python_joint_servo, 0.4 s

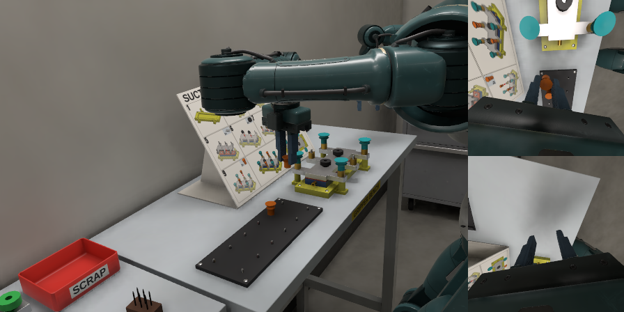R joints 56 81 -56 121 -94 93 104, 357 -362 121, 0 1 -100, -91 -41 0, 41. L joints 91 33 -95 113 89 -85 -25, 390 88 110, 0 0 -100, -96 27 0, 23. Torso joints 426. Base. Camera -67 894 468, 57 -75 -35, -81 -58 -8
right.servo_j([0.973, 1.416, -0.969, 2.112, -1.635, 1.621, 1.817])
right.gripper.move(0.041)
left.servo_j([1.583, 0.567, -1.663, 1.975, 1.546, -1.491, -0.436])
left.gripper.move(0.023)
torso.move(0.426)
base.move(0.000, 0.000, 0.000)

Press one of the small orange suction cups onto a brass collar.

right.servo_j([0.978, 1.416, -0.966, 2.113, -1.631, 1.627, 1.817])
left.servo_j([1.694, 0.377, -1.575, 1.836, 1.693, -1.584, -0.386])
left.gripper.move(0.018)
torso.move(0.424)
